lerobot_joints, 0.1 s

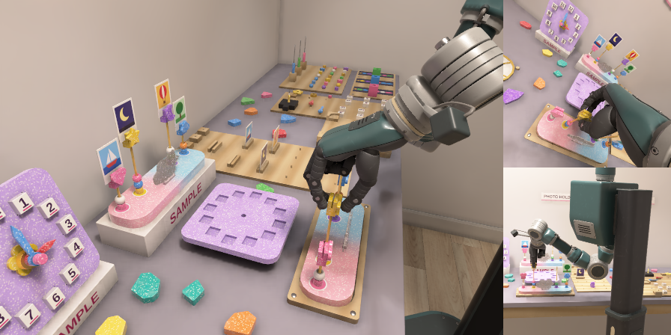R joints 21 -2 -47 110 -28 -115 67, 461 31 965, 5 -1 -100, 82 -58 5, 16, tips 15 31 124, 23 62 125, 7 63 125, -10 40 64, -21 40 57. Torso joints 801. Base. Camera 669 381 1255, -20 -83 -52, -97 23 1
{"j1.pos": 21.1, "j2.pos": -1.8, "j3.pos": -47.0, "j4.pos": 109.9, "j5.pos": -27.9, "j6.pos": -115.4, "j7.pos": 67.4, "grip.pos": 17, "thumb_x.pos": 14.6, "thumb_y.pos": 30.9, "thumb_z.pos": 124.2, "index_x.pos": 23.3, "index_y.pos": 62.0, "index_z.pos": 125.4, "middle_x.pos": 6.5, "middle_y.pos": 62.6, "middle_z.pos": 125.2, "ring_x.pos": -9.6, "ring_y.pos": 40.1, "ring_z.pos": 64.1, "little_x.pos": -20.9, "little_y.pos": 39.8, "little_z.pos": 57.5, "t1.pos": 800.9, "forward.pos": 0.0, "left.pos": 0.0, "turn_left.pos": 0.0}

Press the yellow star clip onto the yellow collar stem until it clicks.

{"j1.pos": 21.1, "j2.pos": -1.8, "j3.pos": -47.0, "j4.pos": 109.9, "j5.pos": -27.9, "j6.pos": -115.4, "j7.pos": 67.4, "grip.pos": 20, "thumb_x.pos": 14.6, "thumb_y.pos": 29.3, "thumb_z.pos": 124.2, "index_x.pos": 23.2, "index_y.pos": 64.2, "index_z.pos": 125.5, "middle_x.pos": 6.5, "middle_y.pos": 64.8, "middle_z.pos": 125.3, "ring_x.pos": -9.7, "ring_y.pos": 40.1, "ring_z.pos": 64.2, "little_x.pos": -21.3, "little_y.pos": 39.9, "little_z.pos": 56.8, "t1.pos": 800.9, "forward.pos": 0.0, "left.pos": 0.0, "turn_left.pos": 0.0}
